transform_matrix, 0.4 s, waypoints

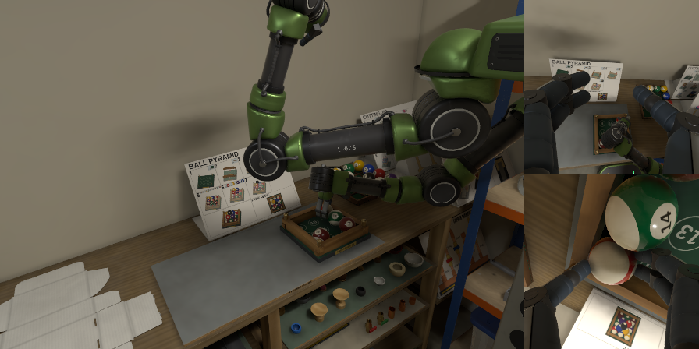R 547 145 74, 29 -18 -94, -47 83 -31, 46, tips 0 -31 144, 12 32 146, -12 32 147. L 466 325 670, 83 -16 -53, -12 -99 11, 47, tips 0 33 145, 12 -32 147, -12 -32 146. Base. Camera -300 839 741, 80 -41 -43, -49 -87 -8
right matrix: -0.836 -0.466 0.289 0.547 -0.526 0.830 -0.183 0.145 -0.155 -0.305 -0.940 0.074; gripper: 0.046; thumb: 0.000 -0.031 0.144; index: 0.012 0.032 0.146; middle: -0.012 0.032 0.147
left matrix: 0.540 -0.121 0.833 0.466 0.030 -0.986 -0.162 0.325 0.841 0.112 -0.529 0.670; gripper: 0.047; thumb: 0.000 0.033 0.145; index: 0.012 -0.032 0.147; middle: -0.012 -0.032 0.146
base: 0.000 0.000 0.000

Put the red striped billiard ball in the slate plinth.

right matrix: -0.837 -0.470 0.280 0.547 -0.527 0.831 -0.179 0.145 -0.149 -0.297 -0.943 0.074; gripper: 0.055; thumb: 0.000 -0.036 0.145; index: 0.012 0.037 0.146; middle: -0.012 0.037 0.147
left matrix: 0.538 -0.119 0.834 0.466 0.031 -0.987 -0.160 0.325 0.842 0.112 -0.528 0.670; gripper: 0.048; middle: -0.012 -0.033 0.146
base: 0.000 0.000 -0.001
